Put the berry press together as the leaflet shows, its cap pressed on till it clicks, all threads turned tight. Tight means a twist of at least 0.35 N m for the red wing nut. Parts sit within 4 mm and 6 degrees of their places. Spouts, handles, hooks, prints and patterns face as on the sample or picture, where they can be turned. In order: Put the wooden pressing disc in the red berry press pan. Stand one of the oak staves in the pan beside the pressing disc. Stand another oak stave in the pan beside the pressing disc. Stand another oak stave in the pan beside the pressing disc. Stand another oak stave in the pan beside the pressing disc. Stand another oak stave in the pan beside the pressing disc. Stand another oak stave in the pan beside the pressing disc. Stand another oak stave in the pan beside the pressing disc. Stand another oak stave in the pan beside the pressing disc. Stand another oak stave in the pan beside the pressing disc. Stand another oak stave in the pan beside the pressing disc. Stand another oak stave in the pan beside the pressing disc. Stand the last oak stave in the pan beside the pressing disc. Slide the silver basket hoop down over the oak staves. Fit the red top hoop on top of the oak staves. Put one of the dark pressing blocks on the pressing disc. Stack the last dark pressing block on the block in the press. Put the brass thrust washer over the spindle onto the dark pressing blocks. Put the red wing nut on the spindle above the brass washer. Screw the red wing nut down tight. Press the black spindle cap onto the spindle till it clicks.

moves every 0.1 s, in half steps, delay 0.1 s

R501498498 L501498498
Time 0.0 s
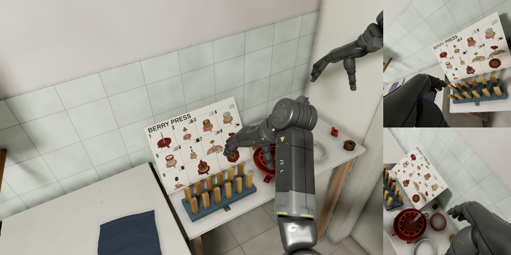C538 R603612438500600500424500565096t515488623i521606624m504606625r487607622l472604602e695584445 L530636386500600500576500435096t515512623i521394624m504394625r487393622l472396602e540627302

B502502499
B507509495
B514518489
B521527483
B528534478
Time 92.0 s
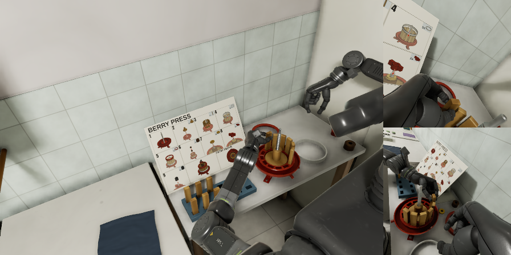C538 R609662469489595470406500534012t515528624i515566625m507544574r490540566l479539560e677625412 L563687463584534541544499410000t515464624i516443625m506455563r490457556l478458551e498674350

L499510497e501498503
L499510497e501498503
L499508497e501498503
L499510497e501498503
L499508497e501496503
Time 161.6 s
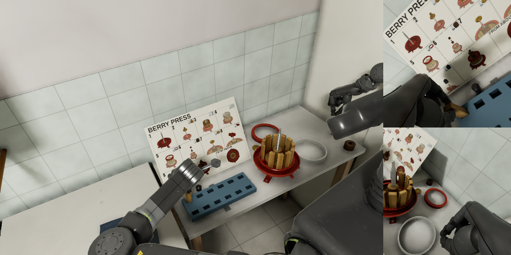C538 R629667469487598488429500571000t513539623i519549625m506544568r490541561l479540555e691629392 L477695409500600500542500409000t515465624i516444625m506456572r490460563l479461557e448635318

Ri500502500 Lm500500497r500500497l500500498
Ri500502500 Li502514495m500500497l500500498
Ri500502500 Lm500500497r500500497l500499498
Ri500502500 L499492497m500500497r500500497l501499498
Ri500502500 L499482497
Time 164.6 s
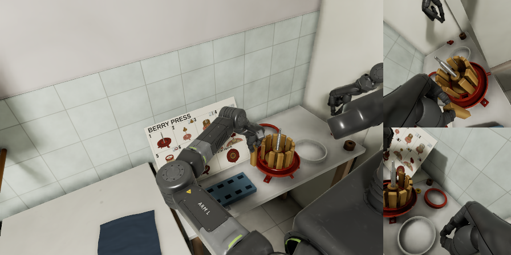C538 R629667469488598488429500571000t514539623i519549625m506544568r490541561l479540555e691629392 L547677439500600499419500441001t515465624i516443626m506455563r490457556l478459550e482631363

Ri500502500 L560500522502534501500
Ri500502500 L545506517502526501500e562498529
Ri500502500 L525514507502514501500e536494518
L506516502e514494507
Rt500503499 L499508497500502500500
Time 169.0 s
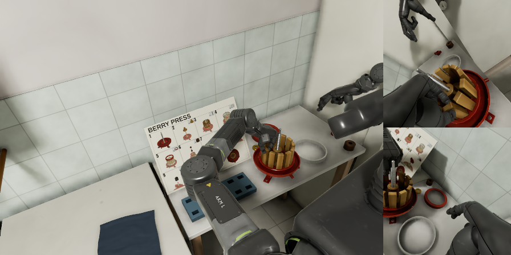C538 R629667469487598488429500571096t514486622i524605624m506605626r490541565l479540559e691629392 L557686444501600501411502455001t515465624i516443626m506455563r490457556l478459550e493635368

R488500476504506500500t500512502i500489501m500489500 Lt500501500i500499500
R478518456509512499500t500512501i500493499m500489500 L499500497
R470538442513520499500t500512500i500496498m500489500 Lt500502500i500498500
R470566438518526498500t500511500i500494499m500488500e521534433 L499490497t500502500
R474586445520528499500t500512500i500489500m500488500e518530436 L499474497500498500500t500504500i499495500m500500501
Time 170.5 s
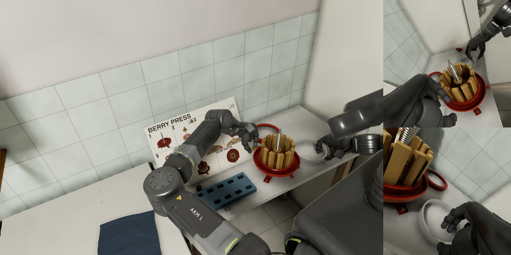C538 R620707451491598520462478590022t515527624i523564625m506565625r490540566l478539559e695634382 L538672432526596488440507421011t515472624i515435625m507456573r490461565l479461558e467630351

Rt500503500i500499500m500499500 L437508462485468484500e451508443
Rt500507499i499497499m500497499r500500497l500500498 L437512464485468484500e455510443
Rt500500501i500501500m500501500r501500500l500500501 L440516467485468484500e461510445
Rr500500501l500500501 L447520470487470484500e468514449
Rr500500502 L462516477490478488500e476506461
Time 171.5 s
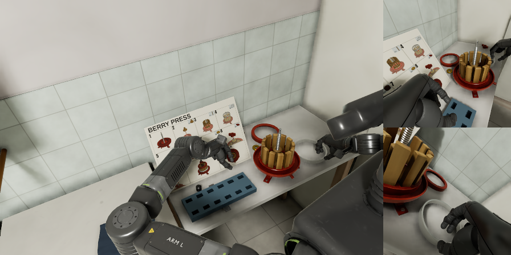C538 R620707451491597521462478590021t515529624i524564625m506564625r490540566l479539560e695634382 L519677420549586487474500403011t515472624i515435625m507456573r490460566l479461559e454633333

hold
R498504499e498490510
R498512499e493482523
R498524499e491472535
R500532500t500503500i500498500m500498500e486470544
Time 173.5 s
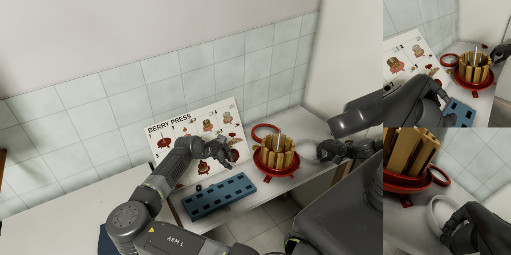C538 R620715452491597521462477590000t516542624i520555625m507554625r490540562l479539556e691627392 L519677420548586487474500403011t515472624i515435625m507456573r490460566l479461559e454633333

Rt503535480r500500497l500500498
hold
Ri496481491r500501497l500501498
R501496498
hold
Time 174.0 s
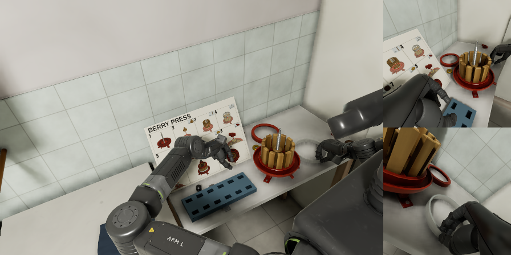C538 R620715452491597521462477590000t517541624i521555625m507554625r490540558l479540553e691627392 L519677420548586487474500403011t515472624i515435625m507456573r490460566l479461559e454633333

Rt503537478i500478489m497481488r499501498l500501498
Rt502537477
Ri500478489r500501499
R496490499t500537478r500502499 L503498503t500506500i500494500
R496480499 L513498511499498497500t500512500i500488500
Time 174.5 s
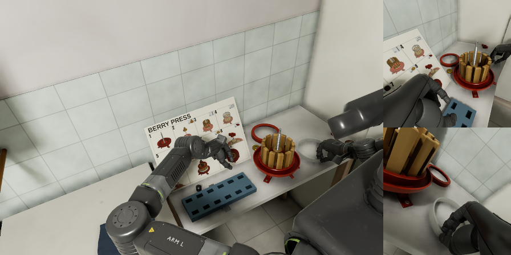C538 R620714452491597521462477590000t518541624i522555625m507552625r490542556l478541551e692627391 L519677420548586487474500403011t515472624i515434625m507456573r490460566l479461559e454633333

R496460499500496500500i497479490l500501500e513492477 L528500528498496493500t500516500i500484500
R494434498500490500500e517480466 L546502547498494489500t500518500i500483500e516506521
R491410496502482501500e520470458 L562504564497490484500t500518500i500483500e544522559
R489398496502476501500e518466458 L571508572496490482500t500516500i500485500m500500501e556530566
R485384499502474501500e512456462 L576510577497488480500i500490500
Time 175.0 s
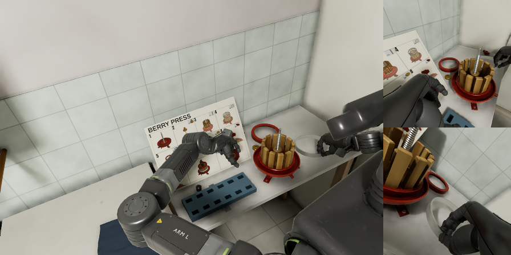C538 R619700451489597520455478586000t518541624i523555626m507553625r490543556l478542551e695622383 L530677431557581488479500402048t515496625i515410625m507456574r490460566l479461559e463637346

R484388498500472500500t499536478i496480490m497480487e509454471 L573522574497488480500
R482386497502472501500 L557524558498490482500
R482388497502472501500 L529514530
R476386495502470501500e501464485
R470388495502468501500t498536479i495482491e499486497
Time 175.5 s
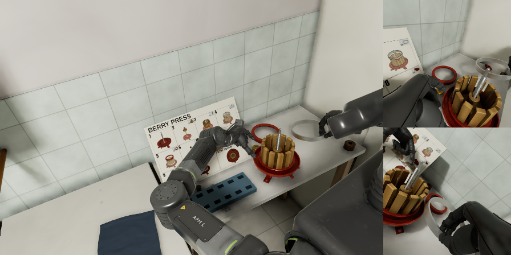C538 R615673451485598517435478573000t518541623i524555626m507554626r490543556l478542551e697611377 L544681446568573490486500401059t515504625i515402625m507456574r490460566l479461559e474642355

R458396493502468501500e497506514
R440408488499466502500e490520539
R426444485499466502500i493487494m497477485
R412490484499466502500
R418540484500468500500t508535480m497474483
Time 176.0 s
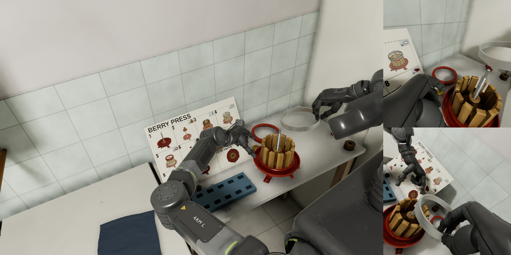C538 R601653448481597512417477552000t509543622i526551624m507557627r490543556l478542551e693615388 L544681445568573491486500401059t515504625i515402625m507456574r490460566l479461559e474642355

R433574486500468500500t510533481i495488494
R455588489502472501500t512532482i495487494m497472482
R469584491501478503500
R483566494502486501500t513532482i495486493m497472481
R491546495500492500500
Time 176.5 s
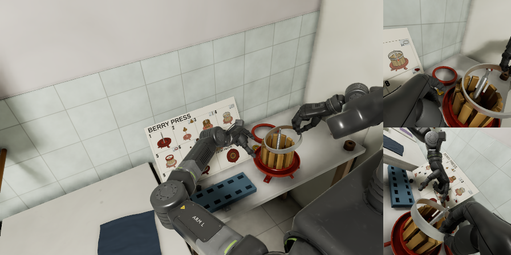C538 R588672446478597507408477531000t508544622i524552624m507558627r490543556l478542551e687620399 L544681446568573491486500401059t515504625i515402625m507456574r490460566l479461559e474642355

R497524497t514533481i496485492m497472481 L508514507500498496500
L527546525498492489500
R499500497 L544564531497492486500
Rt514534480i494487493 L552554522498494489500
Ri494488494 L546528509500496494500
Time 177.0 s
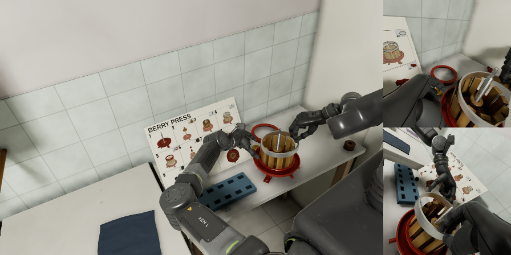C538 R587677446479597507407477529000t510543622i526551624m507557626r490543556l478542551e687620400 L550690450573568492490499401059t515504625i515402625m507456575r490460566l479461559e483651358

Ri495486493 L537512499
Rt515534480i497483491 L521502495
L510498495
hold
Rt514535480i494485493
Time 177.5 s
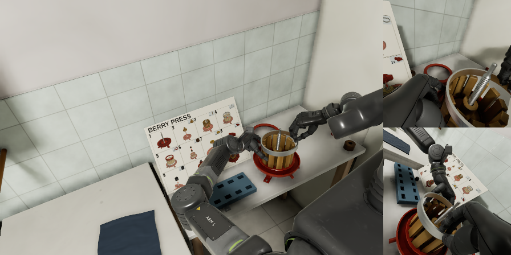C538 R587677445479597507407478529000t511542623i526552624m507557626r490543556l478542551e687620400 L557693451574567493491500400059t515504625i515402625m507456575r490460566l479461559e486652359

hold
hold
Rt515534480i495482491m497472481
R500498500501500503500
R501502503504500506500
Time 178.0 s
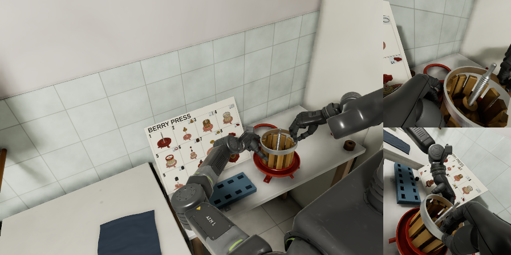C538 R587677446479597507407478528000t512542623i524554625m507556626r490543556l478542551e687620400 L557693451574567493491500400059t515504625i515402625m507456575r490460566l479461559e486652359

R504506508505500508500
R505508510508500512500
R504512512508500512500t515535480i495481490
R502514507505502508500
R499512502503500503500
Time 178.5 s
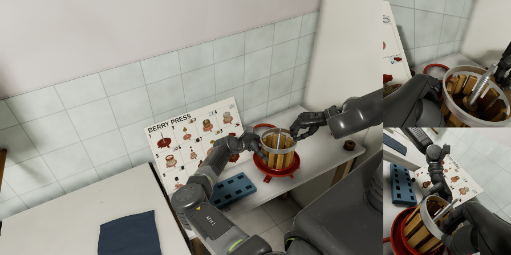C538 R588679449471595512409469527000t513542623i523554625m507556626r490543556l478542551e688620399 L557693451574567493491500400059t515504625i515402625m507456575r490460566l479461559e486652359

R498510499503500499500
R494506498500500494500t515535479i497479489m498474481
R493504497499500487500
R491500496500500483500t506535479i496477488m499481485
R494496498501500485500t493531482m500495497
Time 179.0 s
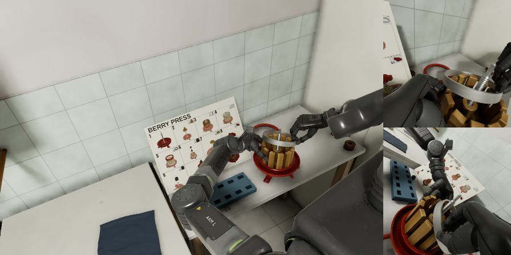C538 R588682449476596512407474527000t531547621i524557626m505534612r490543556l478542551e686621401 L557693451574567493491500400059t515504625i515402625m507456575r490460566l479461559e486652359

R494496498501500492500t489526486i494475488m500506508
R496496499501500496500
Rt488526486m500501502
R499498497
Rt487527485i494475488m500499498
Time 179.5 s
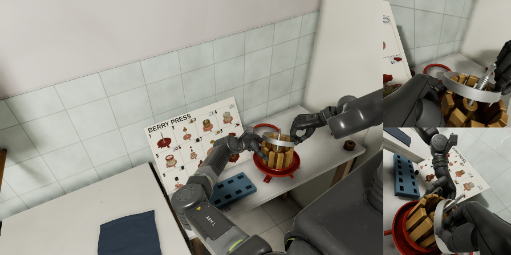C538 R587682449481597512406479527000t530547621i525557626m505537617r490543556l478542551e685622402 L557693451574567493491500400059t515504625i515402625m507456575r490460566l479461559e486652359

hold
Rt486526485i494475488
hold
Rt486526485i495474487m500500501
hold
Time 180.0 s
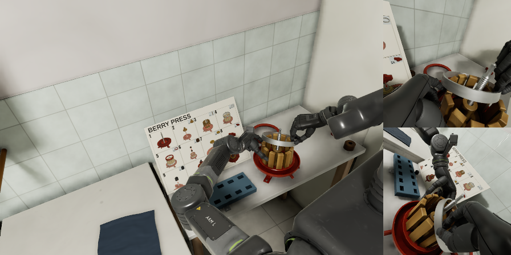C538 R588682449481597512406479527000t528548621i524558626m505536615r490543556l478542551e685622402 L557693451574567493491500400059t515504625i515403625m507456575r490460566l479461559e486652359

Rt485526485i495475487
hold
hold
hold
hold
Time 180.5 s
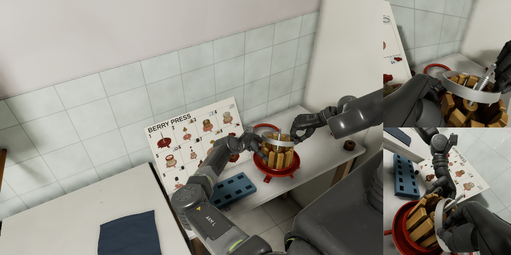C538 R588682449481597512406479527000t527548621i523558626m505536616r490543556l478542551e685622402 L557693451574567493491500400059t515504625i515403625m507456575r490460566l479461559e486652359

hold
hold
Rt485526485
hold
hold
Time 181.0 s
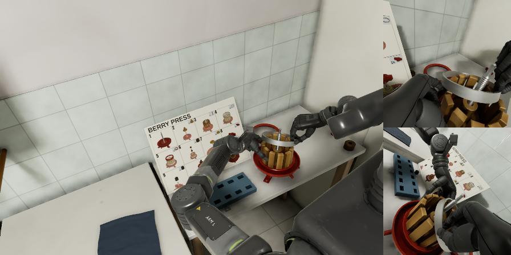C538 R588682449481597512406479527000t527548622i523558626m505536616r490543556l478542551e685622402 L557693451574567493491500400059t515504625i515403625m507456575r490460566l479461559e486652359

hold
hold
hold
R497496497
R497494497504498500500
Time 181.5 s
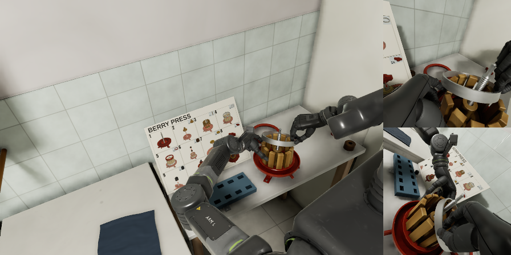C538 R588682449481597512406479527000t526548622i523558626m505536616r490543556l478542551e685622402 L557693451574567493491500400059t515504625i515403625m507456575r490460566l479461559e486652359

R497490497507494498500
R497486497511492498500t485527484
R498484495515488495500
R498484489519486494500i496475489
R496488482522482493500t485526484i496473487
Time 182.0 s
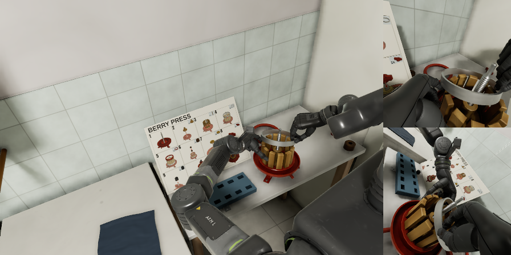C538 R588680449483597520404479519000t525548622i523559626m505536616r490543556l478542551e686621401 L557693451574567493491500400059t515504625i515403625m507456575r490460566l479461559e486652359

R494490476526480495500 Li501500500
R494492476526480495500
R496492477526480493500
R496494477524480494500t490524486i495471486
R495494479519482494500t494522487
